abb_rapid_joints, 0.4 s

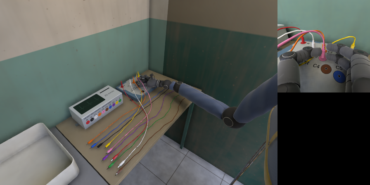R joints 14 8 21 73 -32 -6 91, 987 -435 61, 98 16 -14, 16 -99 -1, 10, tips 0 -16 159, 15 16 160, -15 17 160. Torso joints 931. Base. Camera 309 452 778, 48 -64 -60, -81 -59 -2
MoveAbsJ [14.4,7.9,21.4,72.9,-31.8,-6.1,91.3], vmax, fine, tool0;
g_MoveTo 10.2;
Set_thumb [0.0,-16.4,158.5];
Set_index [15.2,15.5,160.1];
Set_middle [-15.2,17.0,160.4];
Set_torso [931.1];
Set_base [0.0,0.0,0.0];

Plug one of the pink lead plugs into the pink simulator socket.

MoveAbsJ [14.5,7.9,21.4,73.0,-31.9,-6.2,91.5], vmax, fine, tool0;
g_MoveTo 2.5;
Set_index [15.2,7.4,160.1];
Set_middle [-15.2,8.8,160.2];
Set_base [0.0,0.2,0.0];
